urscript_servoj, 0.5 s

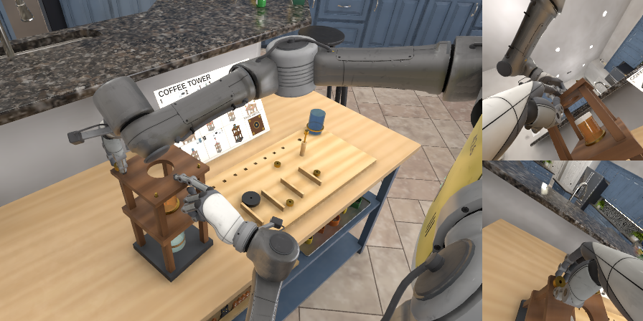R joints 84 6 -77 67 47 -92 104, 728 129 323, 0 1 -100, 90 -44 -1, 17, tips 16 32 134, 27 66 136, 7 65 135, -11 43 68. L joints 18 30 -65 106 -71 -73 97, 569 91 251, 87 6 -49, -49 -4 -87, 0, tips 27 -85 102, 31 -118 131, 5 -44 70, -11 -40 63. Torso joints 862. Base. Camera 186 463 836, 42 -64 -65, -83 -56 2
servoj([1.4691, 0.1106, -1.3413, 1.1723, 0.8234, -1.6069, 1.8147]) # right
rq_move(213) # right
set_thumb([0.016, 0.032, 0.134]) # right
set_index([0.027, 0.066, 0.136]) # right
set_middle([0.007, 0.065, 0.135]) # right
set_ring([-0.011, 0.043, 0.068]) # right
servoj([0.3159, 0.5181, -1.1268, 1.8451, -1.2398, -1.2766, 1.7001]) # left
rq_move(255) # left
set_thumb([0.027, -0.085, 0.102]) # left
set_index([0.031, -0.118, 0.131]) # left
set_middle([0.005, -0.044, 0.070]) # left
set_ring([-0.011, -0.040, 0.063]) # left
set_torso([0.862])
set_base([0.000, 0.000, 0.0000])

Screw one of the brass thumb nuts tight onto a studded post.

servoj([1.4392, 0.2577, -1.3651, 1.3557, 0.8125, -1.3327, 1.4484]) # right
rq_move(185) # right
set_thumb([0.014, 0.027, 0.134]) # right
set_index([0.026, 0.073, 0.136]) # right
set_middle([0.007, 0.073, 0.135]) # right
set_ring([-0.011, 0.043, 0.069]) # right
servoj([0.3146, 0.5182, -1.1280, 1.8411, -1.2271, -1.2734, 1.6928]) # left
set_thumb([0.028, -0.085, 0.102]) # left
set_index([0.029, -0.099, 0.135]) # left
set_middle([0.006, -0.043, 0.069]) # left
set_ring([-0.011, -0.040, 0.064]) # left
set_base([0.000, 0.000, -0.0002])
